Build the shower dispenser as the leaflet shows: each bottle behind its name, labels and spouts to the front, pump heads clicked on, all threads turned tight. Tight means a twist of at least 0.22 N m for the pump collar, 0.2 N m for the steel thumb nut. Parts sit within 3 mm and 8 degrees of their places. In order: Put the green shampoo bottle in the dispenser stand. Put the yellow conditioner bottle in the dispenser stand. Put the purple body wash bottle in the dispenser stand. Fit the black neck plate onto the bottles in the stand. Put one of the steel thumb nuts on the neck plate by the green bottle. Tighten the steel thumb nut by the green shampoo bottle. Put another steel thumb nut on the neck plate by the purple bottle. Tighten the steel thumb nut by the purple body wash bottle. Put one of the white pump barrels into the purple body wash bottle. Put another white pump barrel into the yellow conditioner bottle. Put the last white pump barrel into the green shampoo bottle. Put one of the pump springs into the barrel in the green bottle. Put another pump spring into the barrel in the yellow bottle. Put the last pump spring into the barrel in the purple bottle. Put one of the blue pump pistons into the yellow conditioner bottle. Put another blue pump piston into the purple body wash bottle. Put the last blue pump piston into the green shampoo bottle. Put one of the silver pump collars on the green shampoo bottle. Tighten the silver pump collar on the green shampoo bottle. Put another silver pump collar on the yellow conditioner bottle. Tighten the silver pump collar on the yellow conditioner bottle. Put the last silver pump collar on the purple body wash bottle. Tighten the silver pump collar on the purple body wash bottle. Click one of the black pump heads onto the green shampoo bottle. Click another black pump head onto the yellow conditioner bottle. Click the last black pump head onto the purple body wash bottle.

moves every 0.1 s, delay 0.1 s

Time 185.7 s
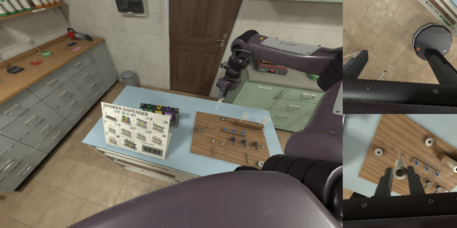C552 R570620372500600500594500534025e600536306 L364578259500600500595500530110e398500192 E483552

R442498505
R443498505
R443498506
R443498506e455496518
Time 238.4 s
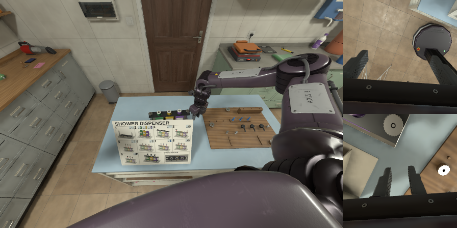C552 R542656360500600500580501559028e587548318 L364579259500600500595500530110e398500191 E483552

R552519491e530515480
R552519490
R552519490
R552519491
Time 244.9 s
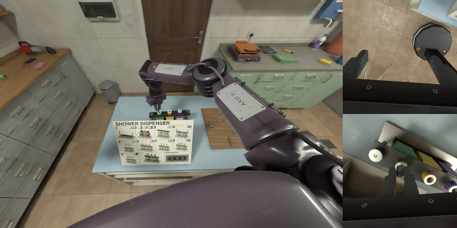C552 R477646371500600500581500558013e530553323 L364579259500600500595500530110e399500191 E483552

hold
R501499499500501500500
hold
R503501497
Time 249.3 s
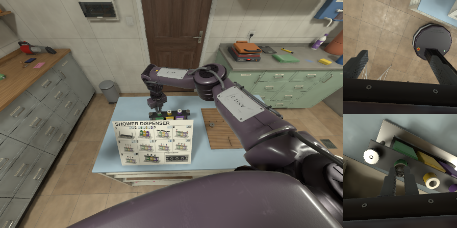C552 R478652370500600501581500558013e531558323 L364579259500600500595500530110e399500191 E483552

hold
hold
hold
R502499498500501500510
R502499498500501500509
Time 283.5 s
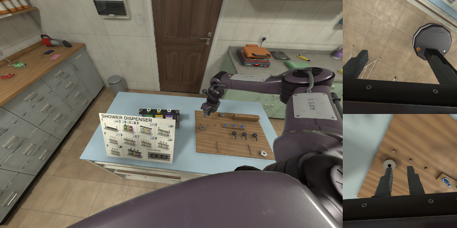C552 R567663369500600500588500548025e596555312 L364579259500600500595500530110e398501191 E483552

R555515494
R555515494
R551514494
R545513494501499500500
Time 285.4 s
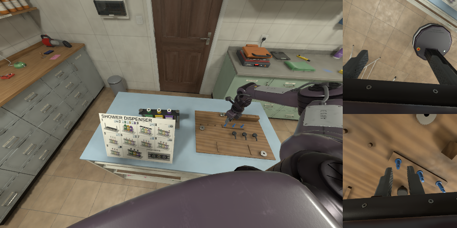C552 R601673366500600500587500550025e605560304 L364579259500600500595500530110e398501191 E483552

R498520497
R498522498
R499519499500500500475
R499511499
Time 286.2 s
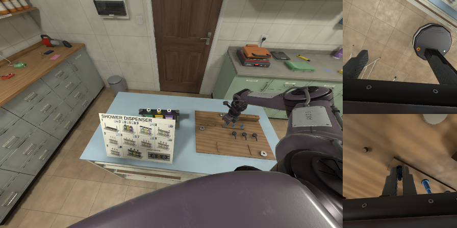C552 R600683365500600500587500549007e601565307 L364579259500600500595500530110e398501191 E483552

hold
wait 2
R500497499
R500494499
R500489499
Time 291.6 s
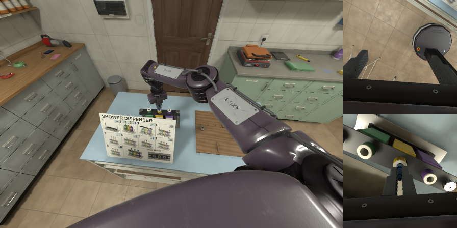C552 R479649376500600500588500547007e525558321 L364580259500600500595500530110e399501191 E483552

R503501498
R503502498
R502503497
R502504497
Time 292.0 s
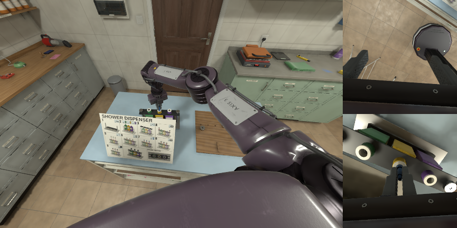C552 R479650376500600500588500547007e525559321 L364580259500600500595500530110e399501191 E483552

R502505498
R503505498
R503503498
R502501498
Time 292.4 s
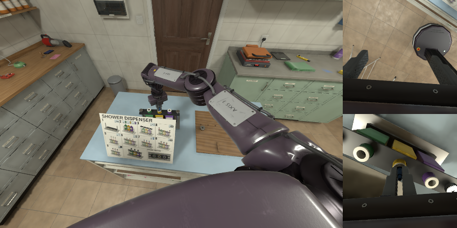C552 R479652376500600500588500547007e524560320 L364580259500600500595500530110e399501191 E483552

R502500497
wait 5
R503499498
hold
R503499498
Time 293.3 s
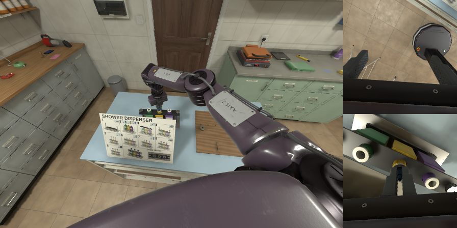C552 R479653376500600500588500547007e524561320 L364580259500600500595500530110e399501191 E483552

hold
hold
R502499498500501500512
hold
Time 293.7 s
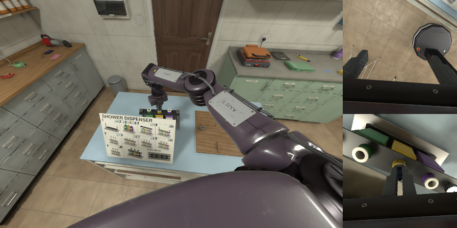C552 R479653376500600500589500546007e524561320 L364580259500600500595500530110e399501191 E483552

hold
hold
hold
hold
R503498497
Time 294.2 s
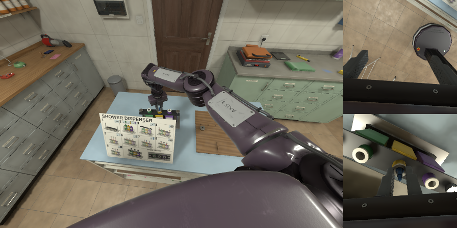C552 R479653376500600500589500546019e523561320 L364580259500600500595500530110e399501191 E483552

R503496497
R505486497500500500503
R510477497500500500504
R528476496
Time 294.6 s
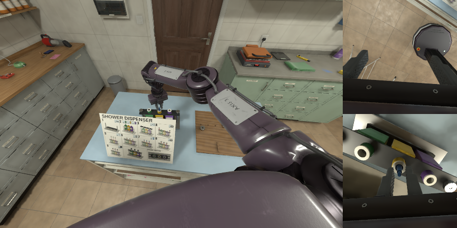C552 R480649376500600500589500546019e526559321 L364580259500600500595500530110e399501191 E483552

R545482494e554478514
R555494493e555481508
R558507492e551493503
R557512493499499500500e548500500
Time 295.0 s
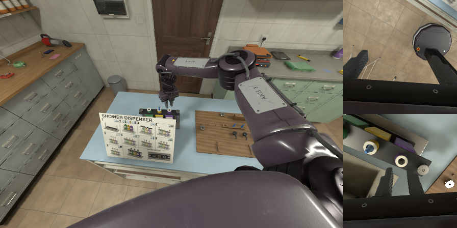C552 R499643374500600500589500546023e548549326 L364579259500600500595500530110e399500191 E483552

R556514493e543502496
R555514494
R556513494
R557513494
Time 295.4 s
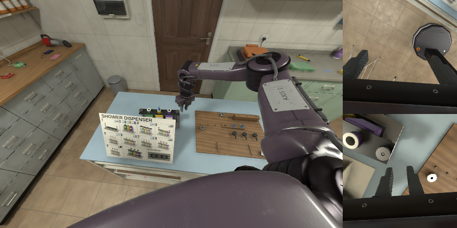C552 R523649372500600500588500547023e569550324 L364579259500600500595500530110e398500191 E483552

R557513493500499500500
R557513494
R556513494
R556514494
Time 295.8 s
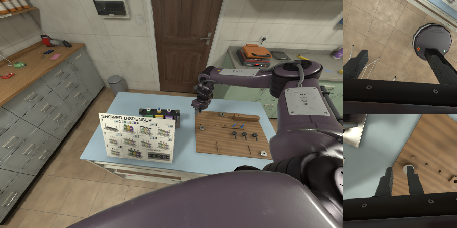C552 R548656370500600500588500547023e586552318 L364579259500600500595500530110e398500191 E483552

R555514494500499500500
R556513494
R556512494e519503486
R556513493e515502488
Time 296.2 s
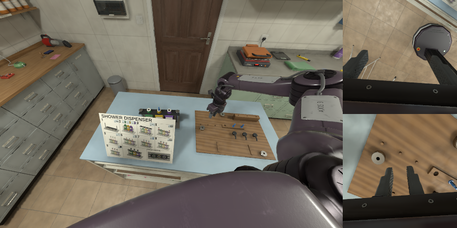C552 R573662367500600499588500548023e599554310 L364579259500600500595500530110e398500191 E483552

R555513494e513506487
R555513494501499500500
R554513494
R550511494
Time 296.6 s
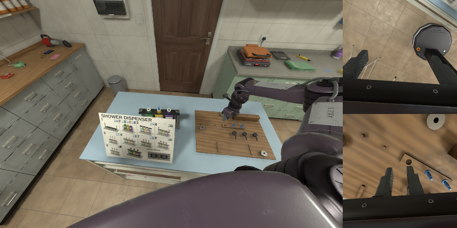C552 R600668365500600500587500549023e606556303 L364578259500600500595500530110e398500192 E483552

R545510494
R534507496
R522505497
R510502498
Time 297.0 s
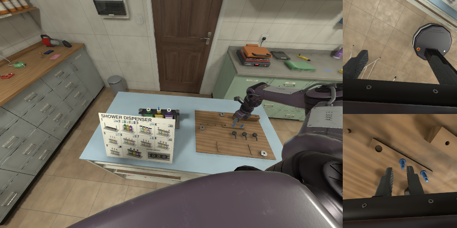C552 R614672364500600500587500549023e607559302 L364578259500600500595500530110e398500192 E483552

hold
hold
hold
hold
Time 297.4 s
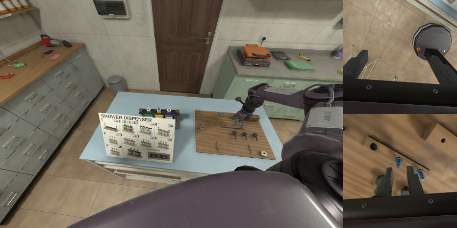C552 R616672363500600500587500549023e607559302 L364579259500600500595500530110e398500192 E483552

hold
R499499499
R498499500
R497499500
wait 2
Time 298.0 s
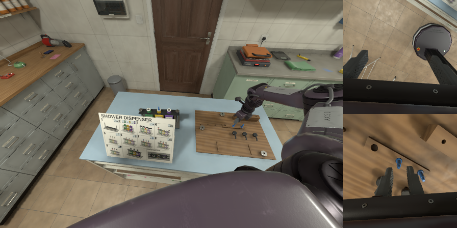C552 R615672364500600500587500549023e607559302 L364579259500600500595500530110e398500192 E483552

hold
R500510498
R499520498
R499522499
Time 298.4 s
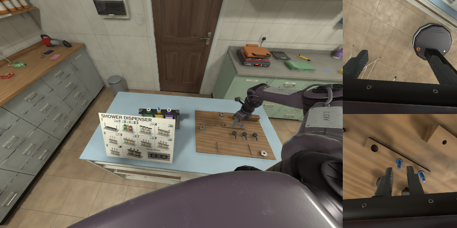C552 R615676364500600500587500549023e605562304 L364579259500600500595500530110e398500192 E483552

R499519499500500500476
R500511499
hold
R499498498500501500500
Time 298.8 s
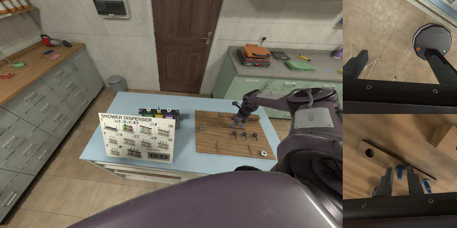C552 R615683364500600500587500549020e603565305 L364579259500600500595500530110e398500191 E483552

hold
R500499499
hold
hold
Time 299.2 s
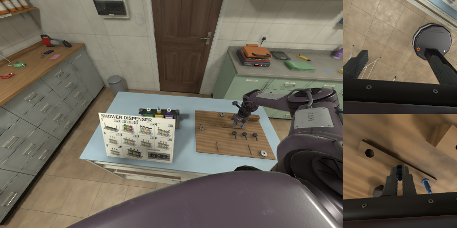C552 R615682364500600500588500548007e603565306 L364579259500600500595500530110e398500192 E483552

hold
hold
R500496498
R500493498
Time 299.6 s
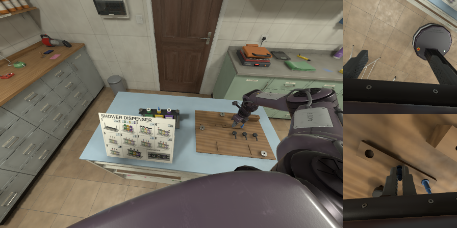C552 R615682364500600500588500548007e603565305 L364579259500600500595500530110e398500191 E483552

R500489499
R499485499
R493481499
R483478501
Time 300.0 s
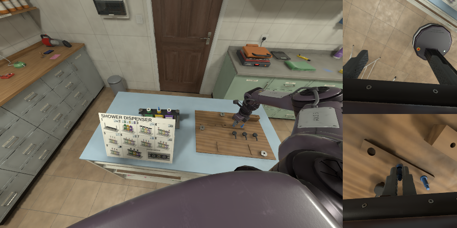C552 R615678363500600500588500548007e605563304 L364579259500600500595500530110e398500191 E483552

R466479502
R450481504
R443481505
R442482505
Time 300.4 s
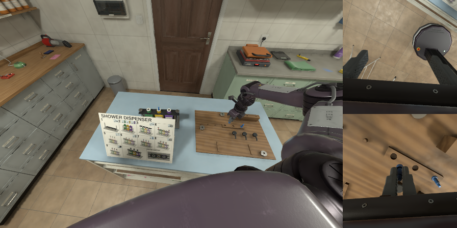C552 R601670365500600500588500548007e606558303 L364578259500600500595500530110e398500192 E483552

R443482505e485493515
R444482505
R443482505
R444482504500501500500
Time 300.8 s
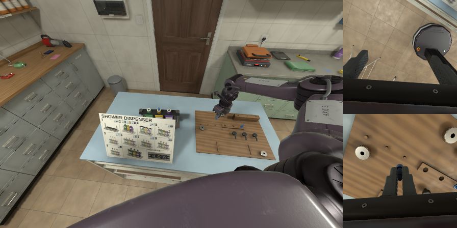C552 R576662368500600500588500548007e601556308 L364579259500600500595500530110e398500191 E483552

R443481504
R443482504e470495519
R444482505e466495521
R445482505e463494519
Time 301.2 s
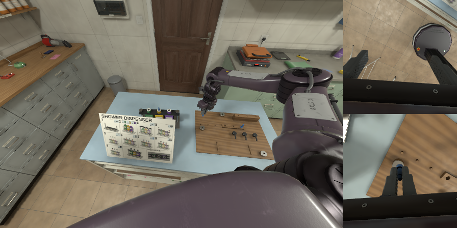C552 R547654370500600500588500548007e587554318 L364579259500600500595500530110e398501191 E483552

R444482505
R443483505
R443487504e450491514
R444491504e446493511
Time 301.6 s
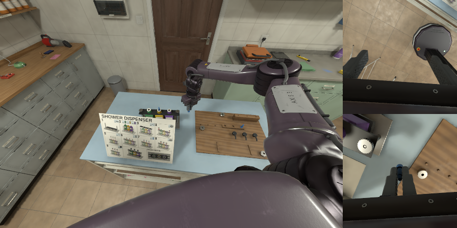C552 R525647373500600500588500547007e574553323 L364579259500600500595500530110e398501191 E483552

R447493505e448501507
R451498503500501500500e448505504
R464502502
R479504501
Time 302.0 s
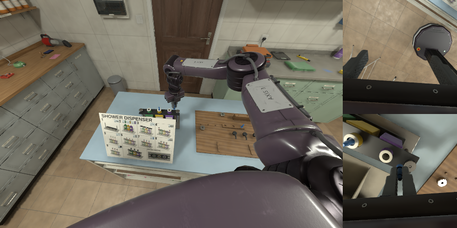C552 R502644375501600499588500547007e552551326 L364579259500600500595500530110e399500191 E483552

R492503500
hold
R502500499
hold
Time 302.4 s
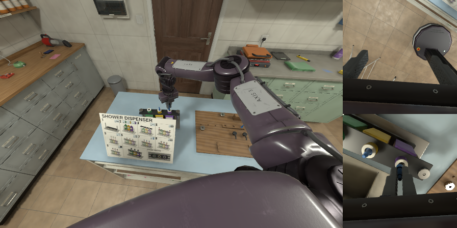C552 R495646375501600500588499547007e546553326 L364579259500600500595500530110e399500191 E483552

hold
R503500498
R505501498
R504503499
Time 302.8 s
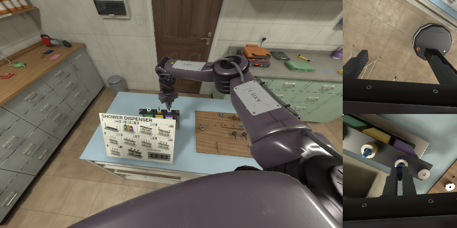C552 R495646375501600500588499547007e546553326 L364579259500600500595500530110e399500191 E483552

R503504499
R502503499
R501502499
R501502498
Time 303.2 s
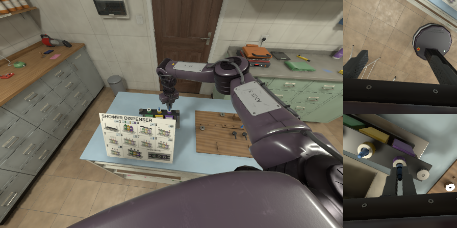C552 R496648375501600500588500547007e546554326 L364579259500600500595500530110e398500191 E483552

R501501498
R502501499
R502501499
R502501499
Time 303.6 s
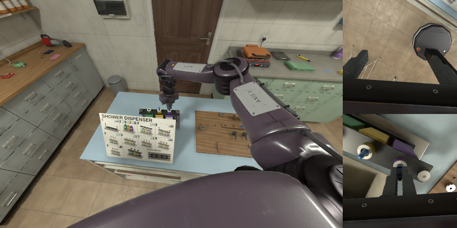C552 R496649375501600500588500547007e546554326 L364579259500600500595500530110e399500191 E483552

R501502499
R501503498
R502504498
R502505499
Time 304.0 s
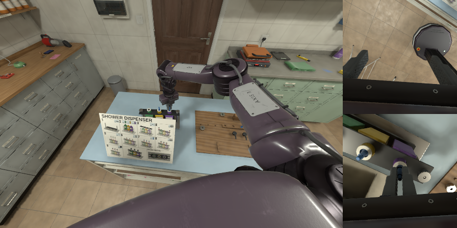C552 R496650375501600500588500547007e545555326 L364579259500600500595500530110e399500191 E483552

R502505499
R502503499
R502502499
hold
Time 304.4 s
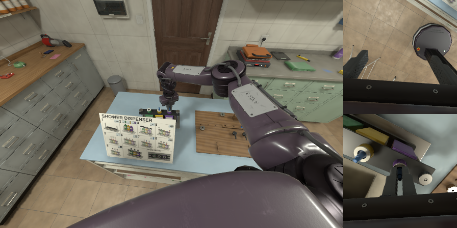C552 R496652375501600500588500547007e545556326 L364579259500600500595500530110e399500191 E483552

hold
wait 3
R503500499
R504500499
hold
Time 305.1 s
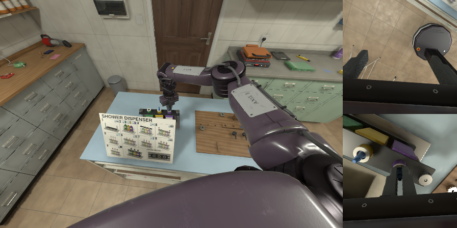C552 R496653375501600500588500547007e545557326 L364579259500600500595500530110e399500191 E483552

hold
hold
R502500498500501500512
hold
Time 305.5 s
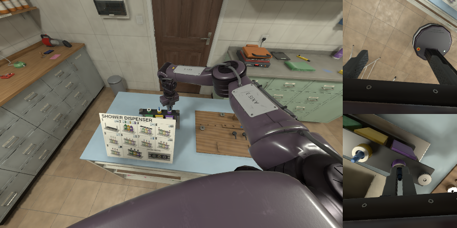C552 R497653376501600500588500547007e545557326 L364579259500600500595500530110e399500191 E483552

hold
hold
hold
R501499499
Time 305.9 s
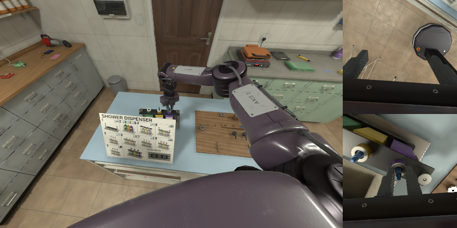C552 R497653375501600500589500546019e546557326 L364579259500600500595500530110e399500191 E483552

R501498499
R501496499
R503486498500499500500
R509477498500497500504
R525476497500490501500
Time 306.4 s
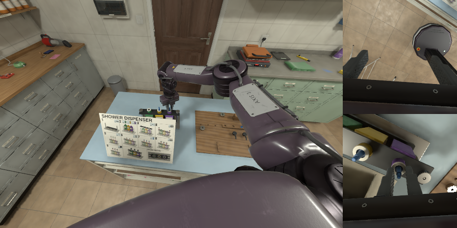C552 R497650375501600500589500546019e547555326 L364579259500600500595500530110e399500191 E483552

R543482495500483501500e541482499
R553495493500480500500e543487496
R556506493500478500500e541494493
R556512493500477500500e539498491
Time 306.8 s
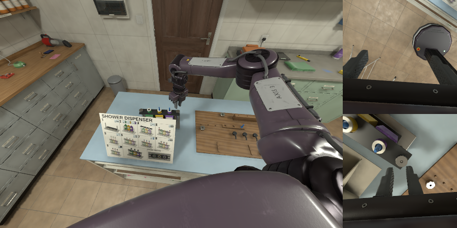C552 R513643374500600500576500565023e564548326 L364579259500600500595500530110e399500191 E483552

R554513494500477500500e535500490
R554513494500478500500e531499489
R555514494500478500500
R555514493500477500500
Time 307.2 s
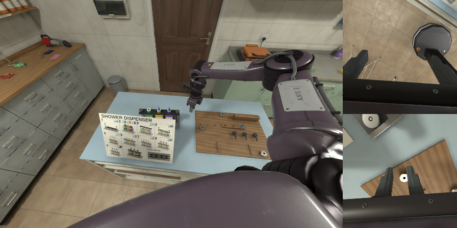C552 R537649371500600500549500587023e581547320 L364579259500600500595500530110e398500191 E483552

R556513493500477500500e528509485
R555513494500477500500e529515483
R556514493500477500500
R555514494500477500500e521510484 Le499499503
